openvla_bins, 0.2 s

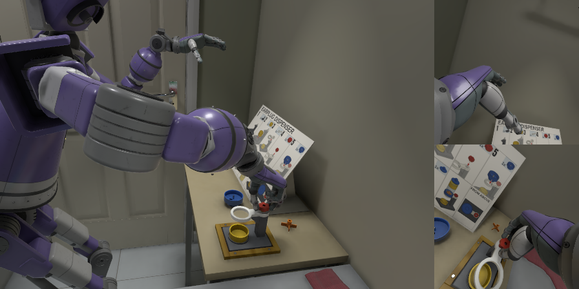R 125 160 698, -5 91 40, 96 -6 27, 25, tips 15 26 125, 24 65 125, 6 66 126, -10 40 66. L -21 -353 1002, 68 65 -35, -73 63 -25, 96, tips 15 12 123, 21 -106 124, 4 -106 125, -13 -107 122. Base. Camera 532, 6 -91 -40

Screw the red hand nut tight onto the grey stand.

128 128 128 123 188 157 19 130 142 124 127 124 127 128 125 126 128 128 127 128 128 128 128 128 128 255 128 128 128 128 128 128 128 128 128 128 128 128 128 128 128
